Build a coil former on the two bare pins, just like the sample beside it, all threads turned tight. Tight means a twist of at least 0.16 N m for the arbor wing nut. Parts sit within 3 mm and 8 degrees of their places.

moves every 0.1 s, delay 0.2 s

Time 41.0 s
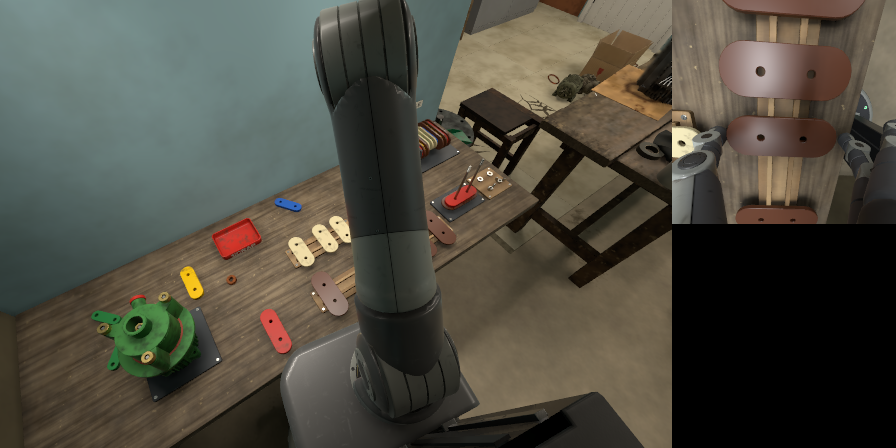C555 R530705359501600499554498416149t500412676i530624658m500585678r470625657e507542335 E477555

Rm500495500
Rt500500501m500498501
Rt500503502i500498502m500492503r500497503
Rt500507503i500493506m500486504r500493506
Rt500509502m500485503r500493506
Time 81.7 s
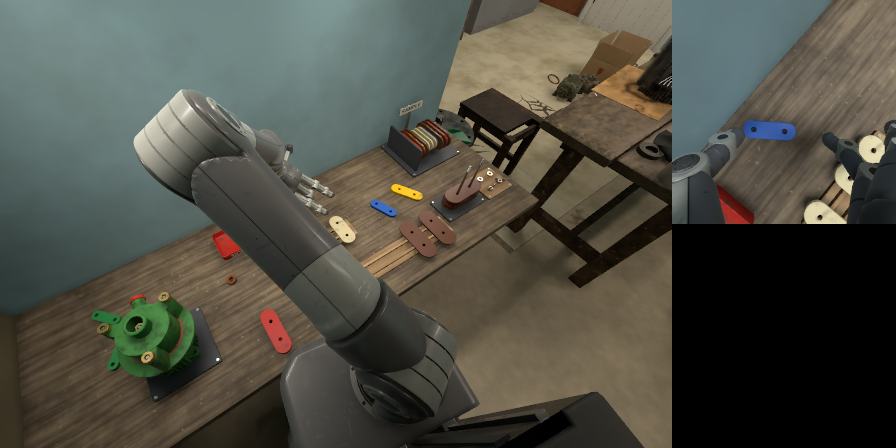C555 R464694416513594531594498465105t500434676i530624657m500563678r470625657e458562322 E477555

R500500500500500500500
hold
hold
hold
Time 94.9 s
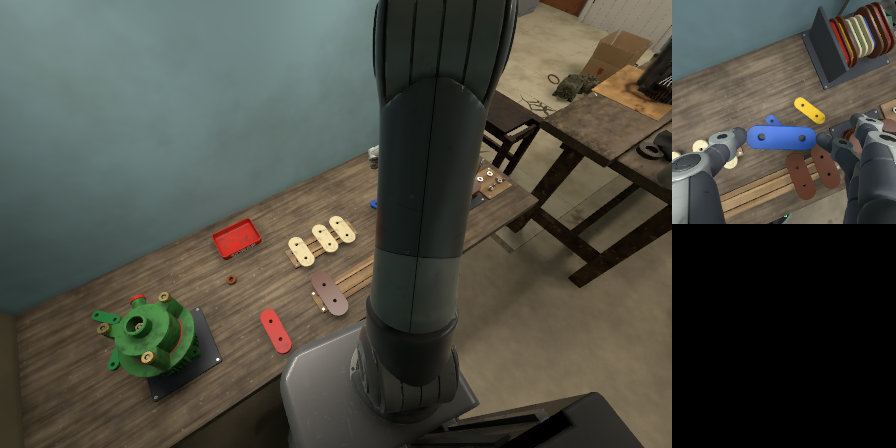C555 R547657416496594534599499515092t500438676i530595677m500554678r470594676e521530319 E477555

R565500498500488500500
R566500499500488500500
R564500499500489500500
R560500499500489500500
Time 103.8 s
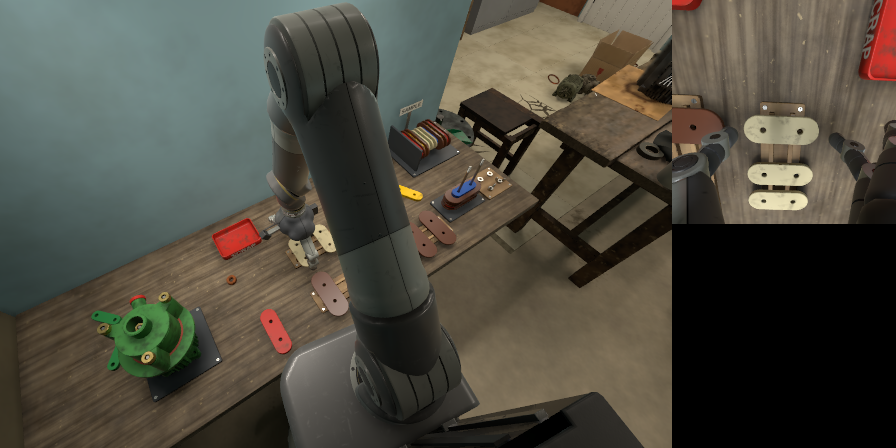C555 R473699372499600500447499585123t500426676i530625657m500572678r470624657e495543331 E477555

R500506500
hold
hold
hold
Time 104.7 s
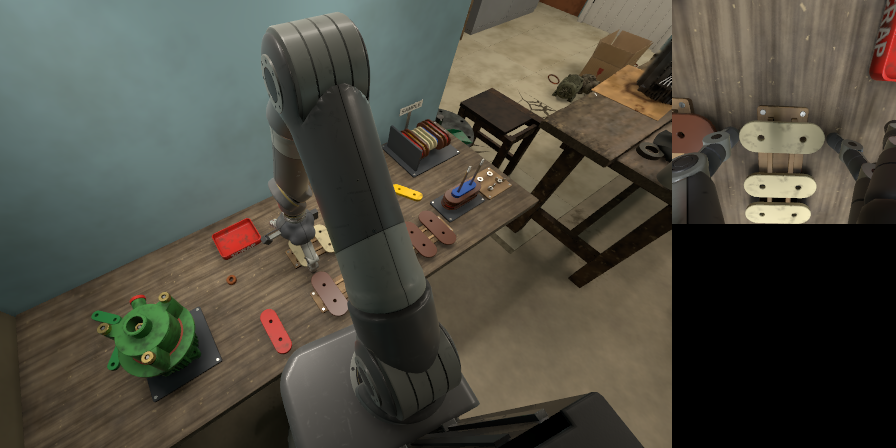C555 R473705372499600501447499585116t500429676i530625657m500568678r470624657e494546335 E477555

Rt500502500m500494500
Rt500500501m500497501
Rt500504501i500496504m500492501r500497503
Rt500508501i500493506m500487501r500493506
Rt500509501i500493506m500486500
R500498500t500511501i500492506m500485500r500492506
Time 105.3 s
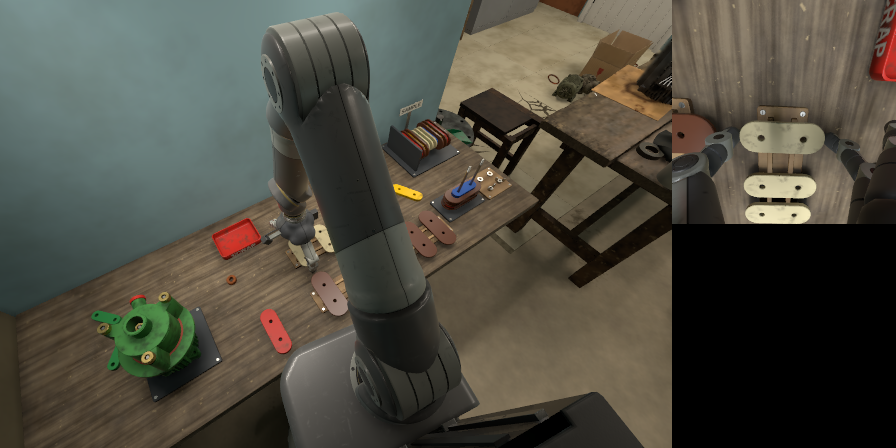C555 R473705372499600501447499585111t500429676i530624657m500564678r470624658e494546335 E477555

R501490500i500492506m500485500r500492506
R503479501500501500500i500492506r500492506
R514469505500505500500i500492505r500492505
R527462509500509500500i500492505r500492505
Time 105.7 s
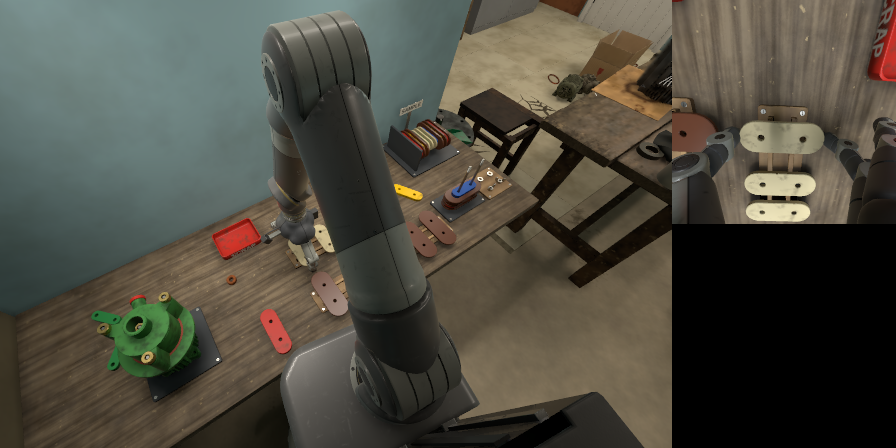C555 R473703372499600501447499585109t500430676i530615665m500562678r470615665e494545333 E477555

R538460512500512500500i500492505r500493504
R545461514500514500500i500492505r500492504
R547462515499515500500
R547463515499516499500r500494503
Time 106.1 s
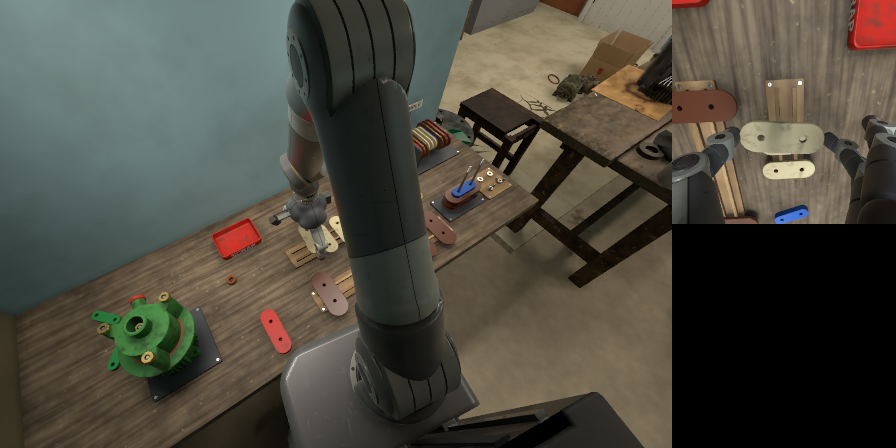C555 R484687376499600502458498591109t500430676i530606671m500562678r470606671e504535324 E477555

R548462516500516499500i500498501r500494503
R548462516500516499500
R549464516499516499500
R550467516499516500500
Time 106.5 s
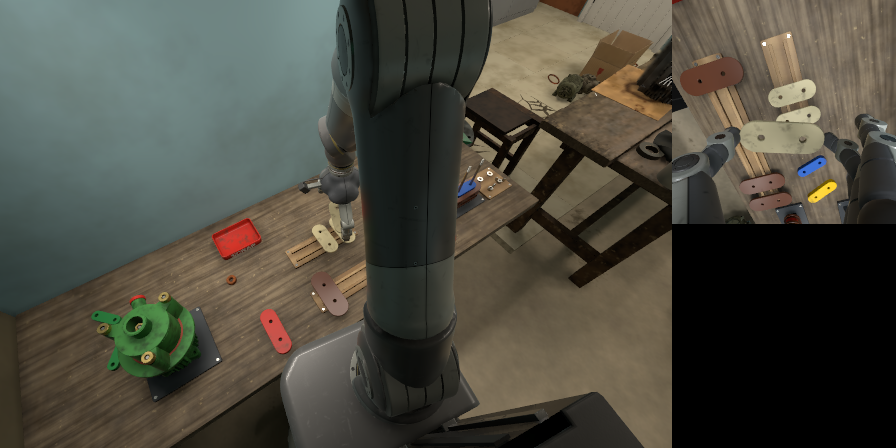C555 R506670382499600502481498598108t500431676i530600674m500563678r470598675e514528314 E477555

R553472517500517500500
R556478518500518499500
R558488519500519499500
R559497519500519499500
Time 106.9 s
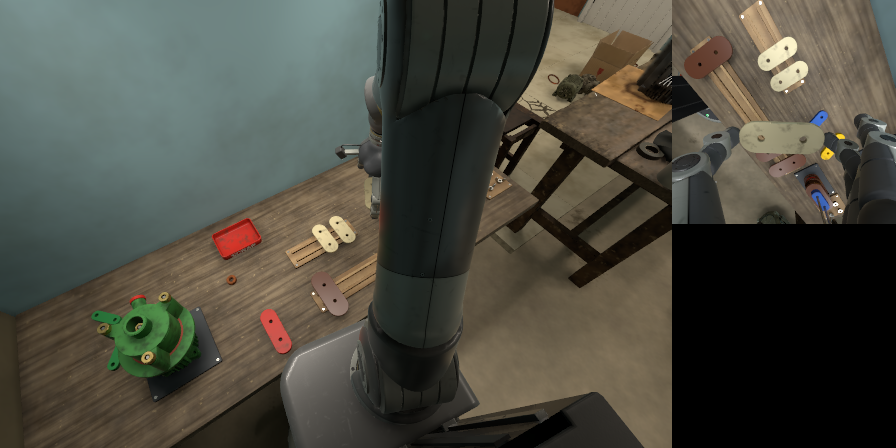C555 R528655389499600501506499600109t500431676i530599675m500563678r470595676e521526310 E477555

R560501519500519499500
R560502519500520500500
R560504519500520500500
R560505519501519499500
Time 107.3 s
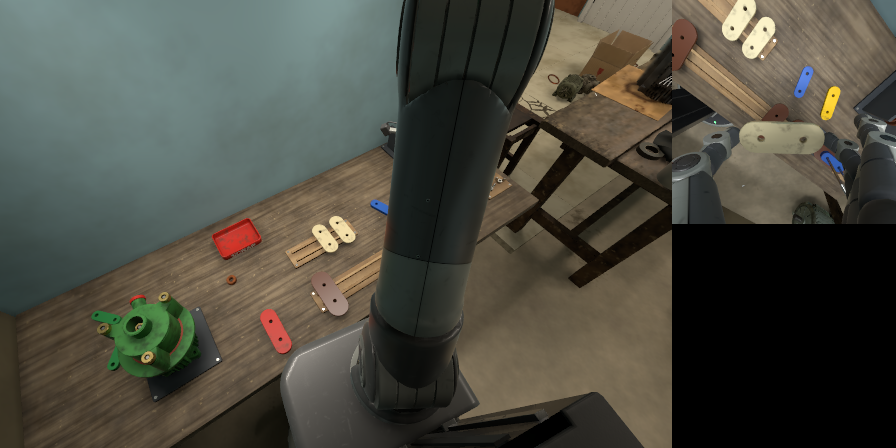C555 R555652397500600501535499594109t500431676i530599675m500563678r470595676e526530318 E477555

R559505519501519499500
R558505518501519499500
R555505517501518499500
R550505515501516499500
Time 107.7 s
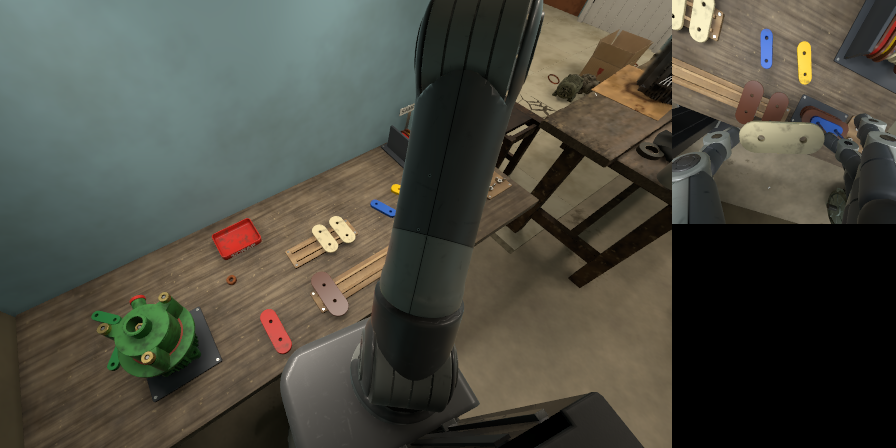C555 R582654405500600500562500578109t500431676i530599675m500563678r470595676e535539331 E477555

R541504513501513500500
R533502510501511499500
R523501507501508499500
R514501505500504499500
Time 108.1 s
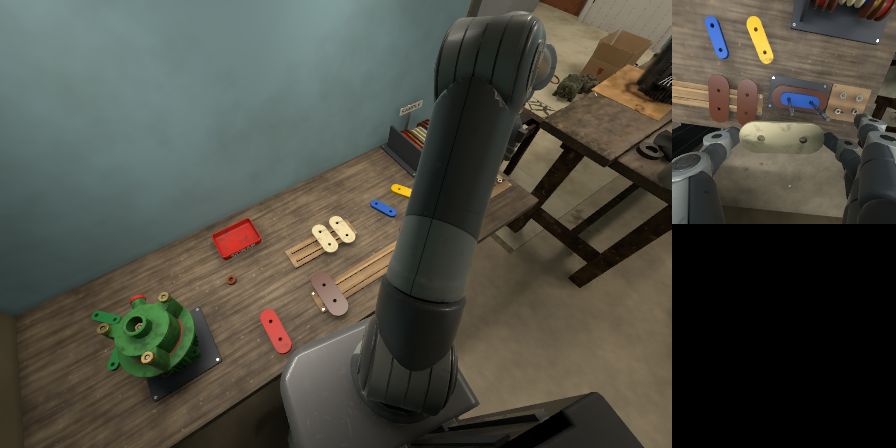C555 R604656411500600500580500561109t500431676i530599675m500563678r470595676e545550341 E477555

R507501502500502499500
hold
R500499500501500500500
hold
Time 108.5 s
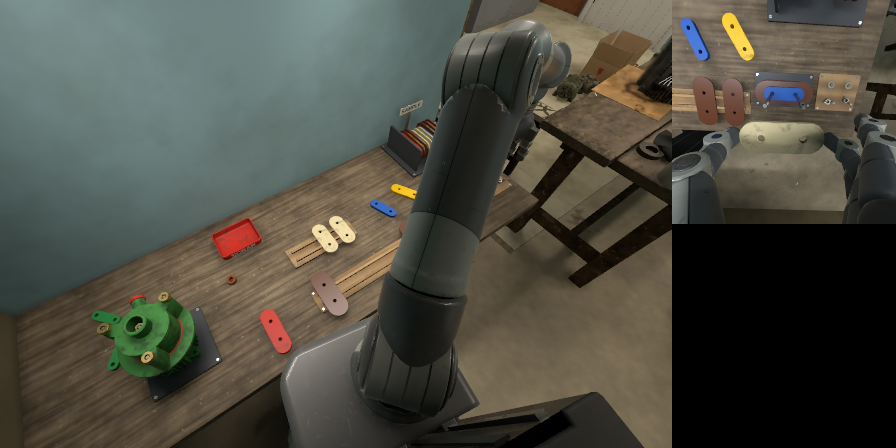C555 R611657414501600500584499554109t500431676i530599675m500563678r470595676e548554344 E477555

hold
hold
hold
R495502506
R491504514
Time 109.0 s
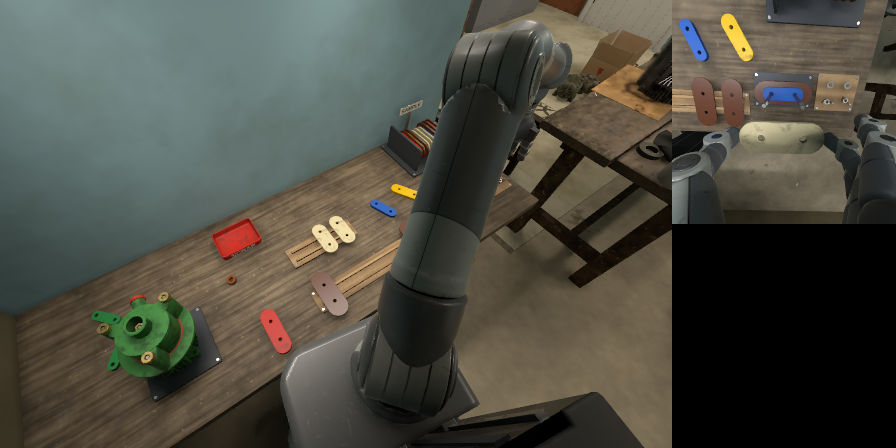C555 R612657414501600501584499553109t500431676i530599675m500563678r470595676e548554344 E477555

R489506518
R489506517
R493507511500499499500
R497508504
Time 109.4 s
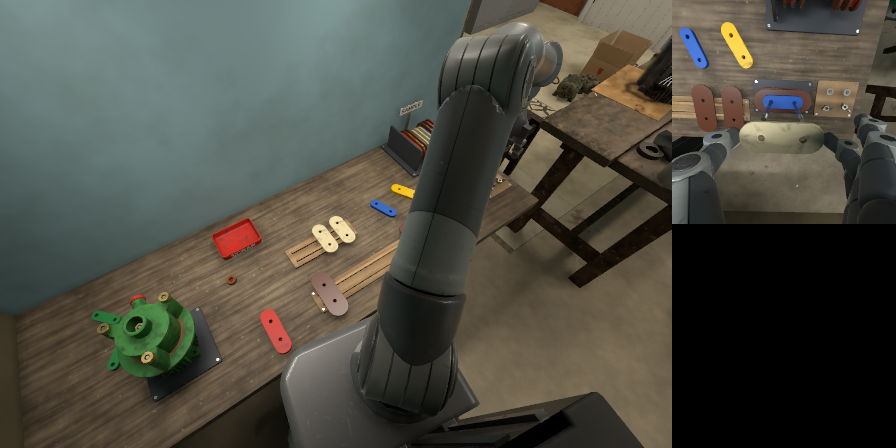C555 R609658419501600501585499553109t500431676i530599675m500563678r470595676e548557347 E477555

R499508501501500500500
R500506500
R500503500
R500501500
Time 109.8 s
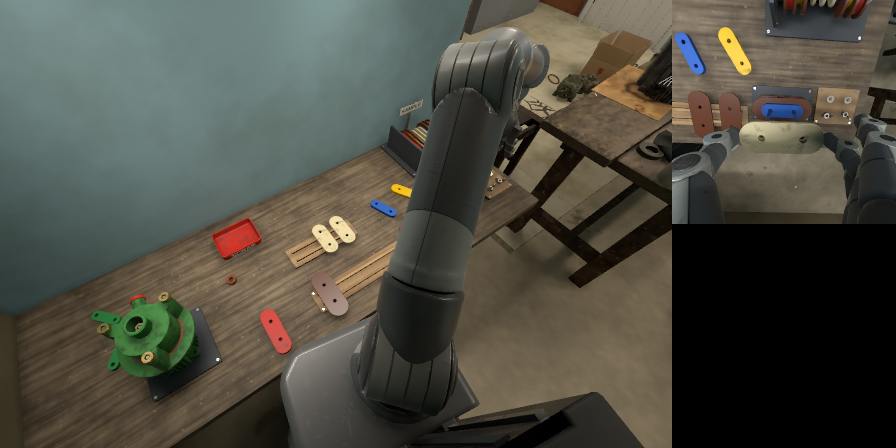C555 R607661422502600501584498554109t500431676i530599675m500563678r470595676e547559349 E477555

hold
hold
hold
R500509499
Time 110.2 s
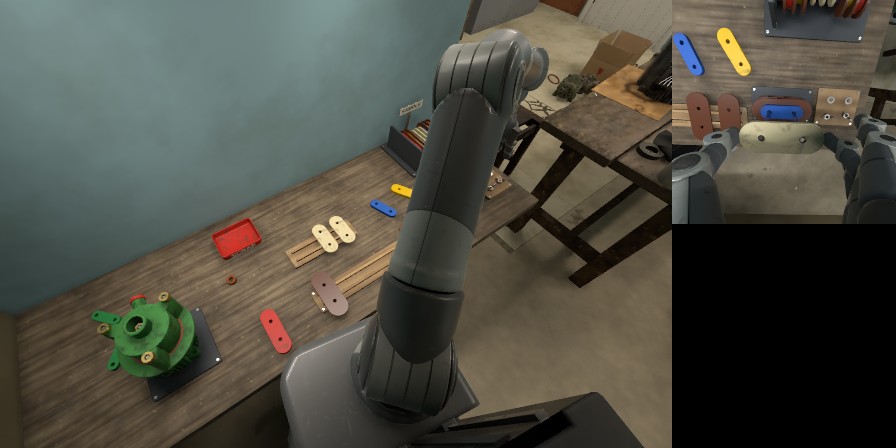C555 R607663422502600501584498554109t500431676i530599675m500563678r470595676e547559349 E477555

R500518499501500501500
R501520499505500504500
R501516499508500505500
R501513498509500506500
